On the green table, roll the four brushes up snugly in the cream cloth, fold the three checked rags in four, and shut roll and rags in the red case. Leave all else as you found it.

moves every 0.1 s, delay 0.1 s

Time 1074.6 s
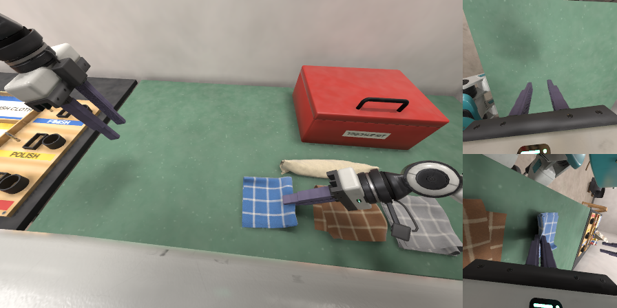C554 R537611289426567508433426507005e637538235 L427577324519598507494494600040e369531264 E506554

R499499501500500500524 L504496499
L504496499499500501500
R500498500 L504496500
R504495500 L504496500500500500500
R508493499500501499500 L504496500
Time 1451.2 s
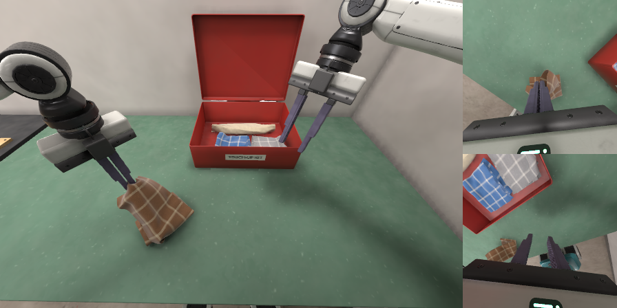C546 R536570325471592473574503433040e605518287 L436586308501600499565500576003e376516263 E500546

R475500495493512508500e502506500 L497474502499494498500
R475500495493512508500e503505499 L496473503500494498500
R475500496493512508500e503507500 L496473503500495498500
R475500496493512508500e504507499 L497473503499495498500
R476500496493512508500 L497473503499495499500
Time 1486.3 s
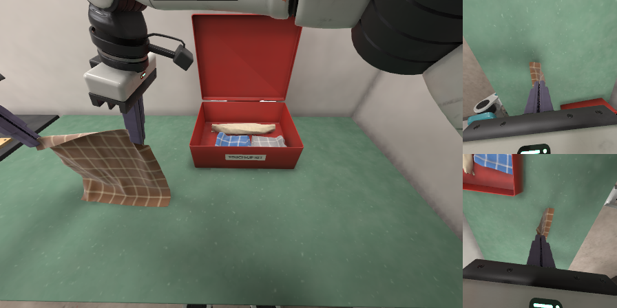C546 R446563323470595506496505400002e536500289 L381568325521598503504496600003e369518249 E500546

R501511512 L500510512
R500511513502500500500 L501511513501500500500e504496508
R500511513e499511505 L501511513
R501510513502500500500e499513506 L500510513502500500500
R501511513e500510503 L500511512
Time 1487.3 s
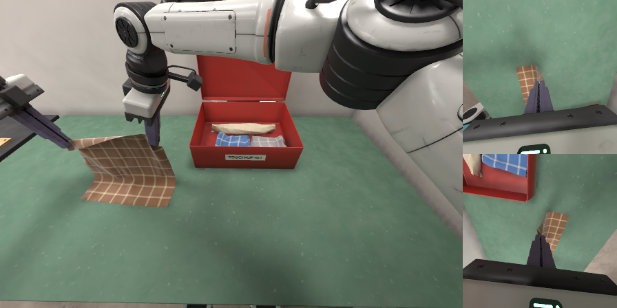C546 R447576335470595511496510401002e534510294 L381581338521598506505493600003e372520259 E500546

R500514509502500500500e500515505 L500514509
R500514510e499516505 L501514509
R501514510501500500500 L501514510501500500500
R501514509502500500500 L500514509
R500514509e499514503 L500514509501499500500
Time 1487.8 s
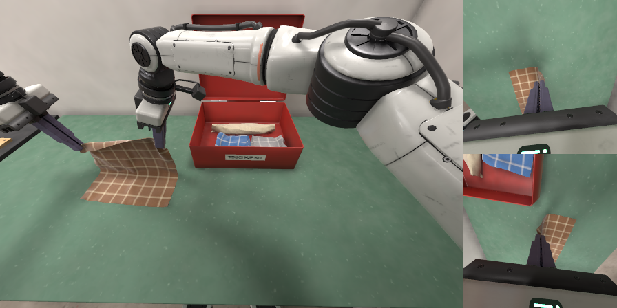C546 R447584341470594513496512401002e533517296 L382589343521597508505491600003e374522263 E500546

R500514510501500500500e497520504 L500514509
R501513509501500500500e498519504 L500513509502500500500
R501508505e500509502 L500508505
R500502502 L500502502
hold
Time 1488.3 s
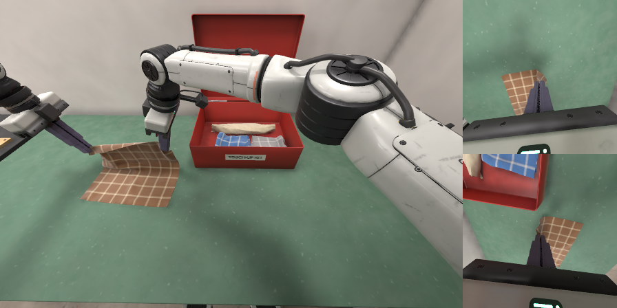C546 R447590344470594514496514401002e533525297 L382595347521597510504489599003e375524266 E500546

R500500500
hold
hold
hold
R500502495 L500502496500500501500
R500504490501500500500 L500504492
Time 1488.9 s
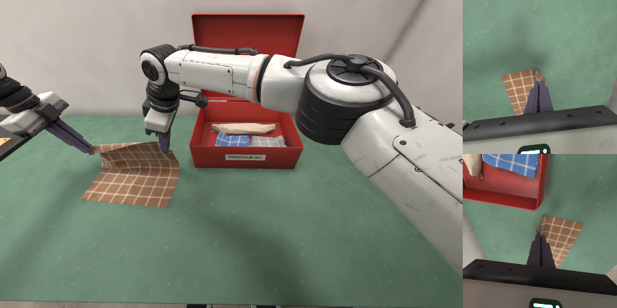C546 R447590344470594515496514401002e533525297 L382595347521597510504489599003e375524266 E500546

R500504488 L500505491500500501500
R500504488 L500506491
R500505488 L500506491500500501500
R500505488 L500506491
R500504487501499500500 L500506491501500501500
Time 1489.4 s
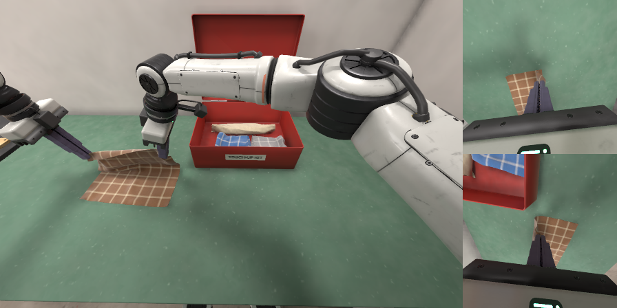C546 R447593338470594516495515401002e537524298 L382598342519598510504489599003e372525261 E500546

R500505488 L500506491501500501500
R500507489 L499506491
R500509490501500500500 L499507492
R500510490 L499508493
R500510490501500500500e500497500 L500508493501500500500
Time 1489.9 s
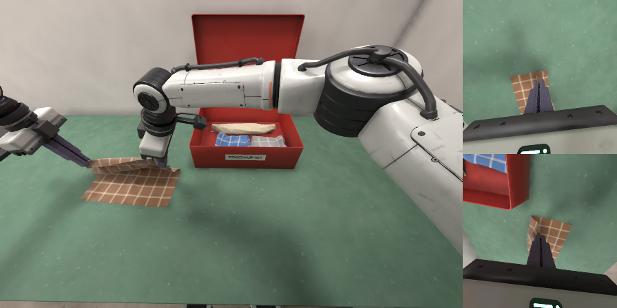C546 R447597332470594517496517402002e539523299 L382602337518598511504488599003e370527256 E500546

R499510489501500500500 L500508493
R499509489 L499508492
R500509490501500499500 L499508492
R500510490 L500508493501500500500
R499510490501500500500 L500508494
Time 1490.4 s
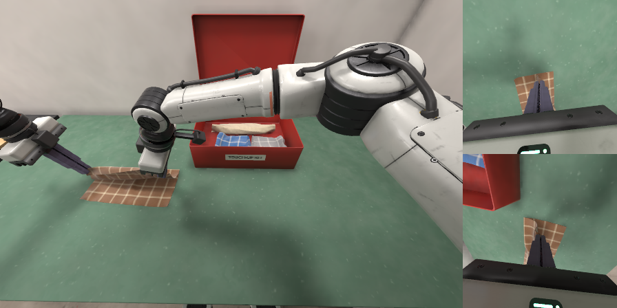C546 R447602326470594519496519402002e539523299 L381606333518598512504487599003e368529251 E500546

R499510491 L499508494
R500511491 L500507495
R500511491501499500500 L500507495
R500510491 L500507494
R500510490501500500500 L500507494
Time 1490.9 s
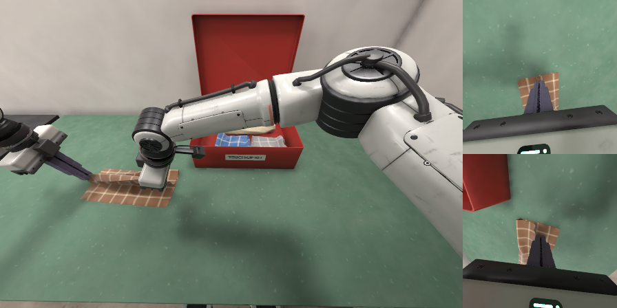C546 R447608321470593520496520402002e539524299 L381611330518598513504486599003e366531248 E500546

R499511491 L500507495
R499511491 L499507495
R500509493e498499499 L499507496
R500507496501500500500 L500505497
R500506497 L500504497
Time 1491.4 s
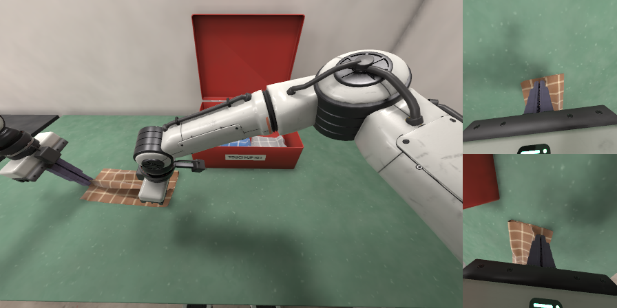C546 R447613317470593521496521402002e538525299 L381614328518598513504486599003e366532246 E500546

R500506496501500500500 L500505497
R500506496 L500505497
R500506496501500500500 L500504498
hold
R500501499 L500501499
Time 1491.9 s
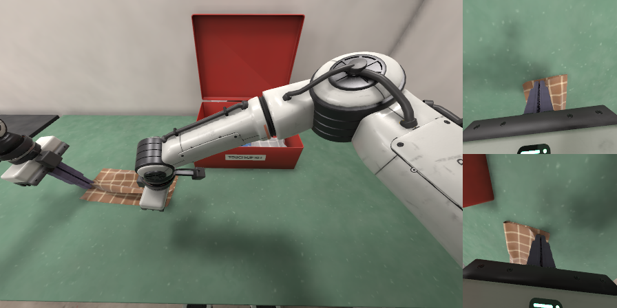C546 R447616314470593523496522403002e536525298 L381617326518598513504486599003e365533245 E500546

hold
hold
L499500499494500501500
R500500501 L499499497488500501500
L500499497486500501500
R501500501 L500499497486500501500
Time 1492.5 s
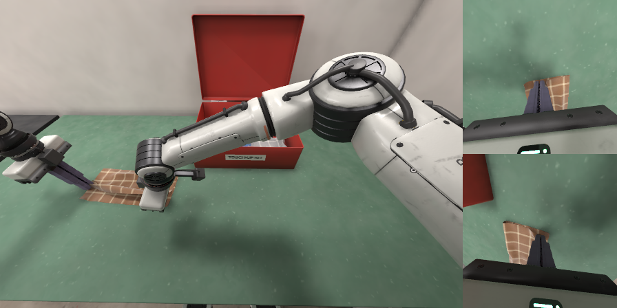C546 R447616315470593523496523403002e536525298 L381617325517598504504495600003e367532250 E500546

L499499497486500501500
L499498497487500501500
L500498496487500501500
R501500501500500500510 L500498497488500501507
R501499501500500500508 L500498497492500501500
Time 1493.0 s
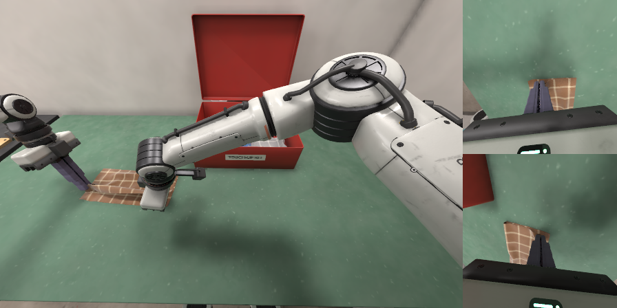C546 R447616315470593523496522403002e537525298 L381616324516596479504521598003e374531266 E500546

R500499500500500500518 L500499497497500500517
R500498499 L499499496
R500498499500500500520 L499499497500500500511
L500499498
R500499500500500500522 L500499497500500500510
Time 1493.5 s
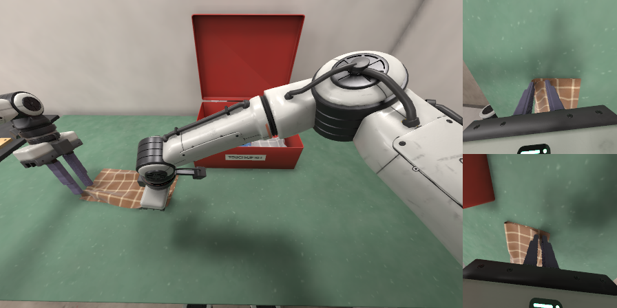C546 R447616315470593523496522403018e537525299 L381615322516595472504528596030e376531269 E500546

L500499497
R500497499 L500497498
R502491498499499499500 L499492500502500500500
R504484497498499499503 L498486501504499500503
R505481497497499500500 L498483502505498500500
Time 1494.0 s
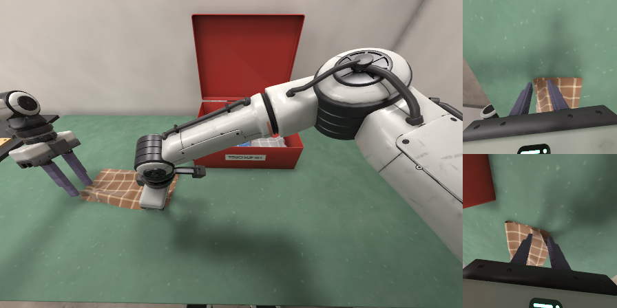C546 R447614314470593522497522402040e538524298 L380613321516595473504527596040e375530266 E500546

R505481497497498500500 L498482503505498500500e495490490
R505482496497498500500 L497482503504499500500e496491490
R507482497497498500500 L498483502504498501503
R517483499498493498500 L504487502503493502500
R528484501498488497503e526492503 L509490503503488502500
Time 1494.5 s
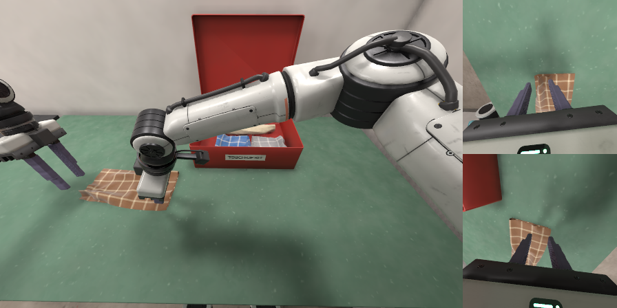C546 R450604313470594516500517401043e543520299 L379604322516597482500518598046e372527260 E500546

R534485502498486496500 L511491503503486502500
R534485502499486496500 L511492503502486503500
R533486502499486496500 L511492503502486503500
R534486503498486496500 L512491503502486502503
R534485502498486496500e525495498 L511491503502486502500
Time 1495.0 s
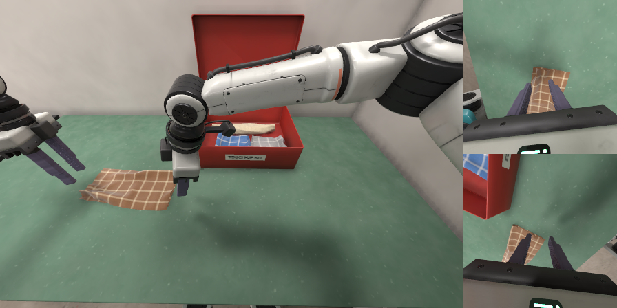C546 R468595314473596507525514404046e559517301 L385599324514599491475512596046e370526255 E500546

R534485502499486496500 L511492503502486503500
R535486502499486495500 L511492502503486503500
R535486503499486495500 L511492502503486503500
R534485503499486496500 L511491503502486502500e500494497
R535486503499486496500 L511492503502486502500
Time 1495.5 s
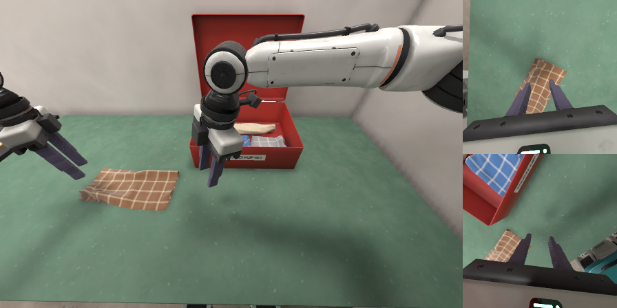C546 R487587315480598498551509414046e573515299 L391594325510599499450506586049e368525252 E500546

R535489504501486496500e522495493 L515496502501486502500
R535492505504486497500e524494491 L518501501499486501500
R536493506505486498500 L519502501499487500500
R536493507504486498497 L520502501499487500500
R536493507505486498500 L520502501499486500500
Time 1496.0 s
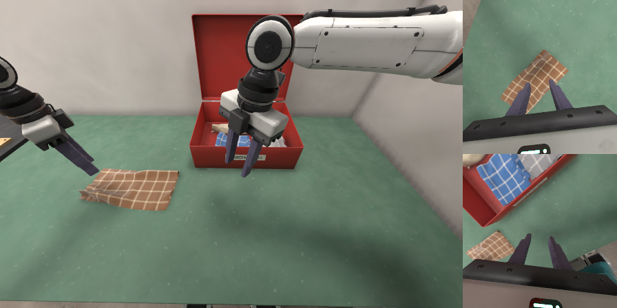C546 R506581317485599498572509431046e587513295 L399592326507600503429503570049e370522254 E500546

R536494507505486498500 L520502501499486500500
R536493507505486498500e525499486 L520502501499486500500
R536493507505486498500e524499485 L520502501499486500500
R536493507505486498500e524501484 L520503501499486500500
R536493507505486498500 L520503501500487500500
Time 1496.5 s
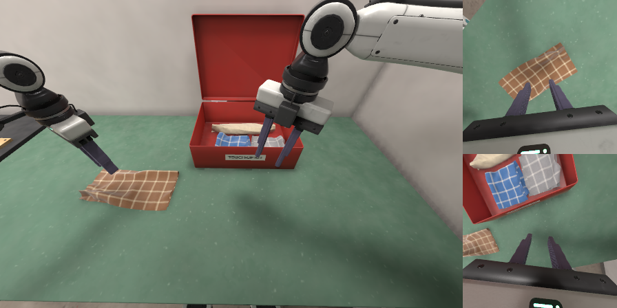C546 R526577321488599504588512454043e602514288 L410593327506600503412504548049e372520259 E500546

R536493507505486498500 L520502501500487500500e507493509
R535493507505486498497 L520501501499486500500e508492510
R535493507504486498500 L520502502499486499500e508493510
R535493507504486498500 L519502502499486500500
R535493507505486498500 L519502501499486500500
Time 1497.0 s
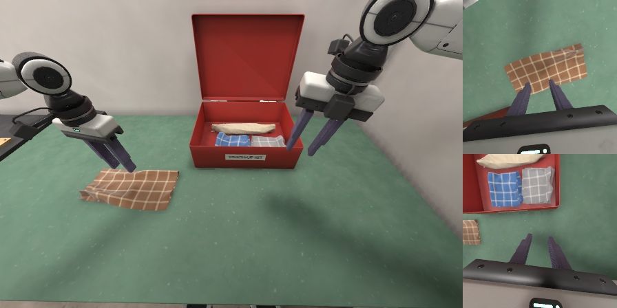C546 R545573325489599510597512481043e615517278 L421595328505600503403504524049e376516264 E500546

R533494506505487498500 L519502501500488500500
R520496503503492498500 L512501500500493500500
R507499501501497499500
hold
hold
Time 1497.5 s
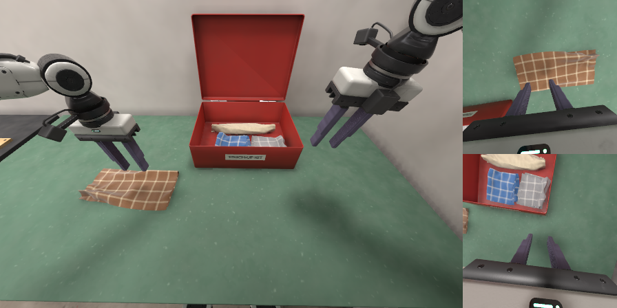C546 R559570328489598514599511500040e622520271 L429595328504600503400503506049e380514268 E500546

L506506499500499500500
L512512497499499501496
L514515495
L514514495500499501494
L514514496
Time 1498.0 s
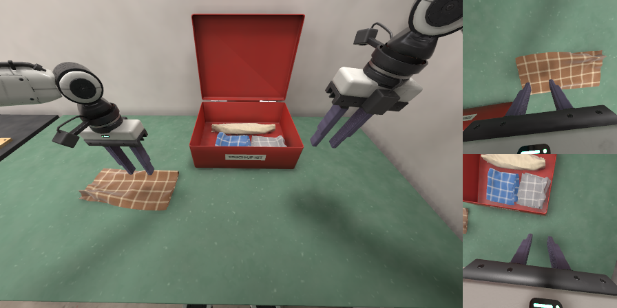C546 R559570328490598514599511500040e622520271 L433599327503600502400503506049e382515271 E500546

L514514496499500501497
L514514496499500501500
L513513496
L510512496500499500500e507499507
L507510498
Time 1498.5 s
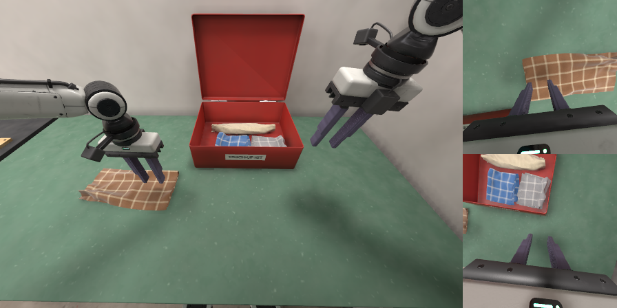C546 R559570328490598514599511500040e622520271 L440607325501600501400501505041e386516277 E500546

L506508500500500500500
L506509499
L506509499499500501500
L505508499e503508506
L503505500
